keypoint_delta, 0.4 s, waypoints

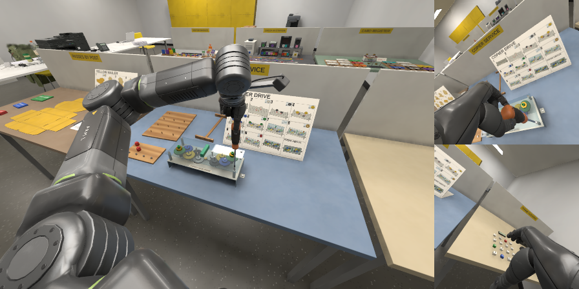R 565 367 -19, 24 91 35, 51 -42 75, 96, tips 15 -12 123, 21 106 124, 4 106 125, -13 107 122, -28 104 102. L 54 287 433, 0 100 0, -11 0 -99, 12, tips 15 -25 125, 16 -60 125, 7 -45 62, -11 -43 56, -22 -42 51. Base. Head 37 38. Camera 589, -2 64 77, 100 3 0

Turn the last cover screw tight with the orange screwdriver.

R500500500t500500500r500500500 L500503500500500512498500488t501489498i501509497m500500500r500500500l500500500 B500500500
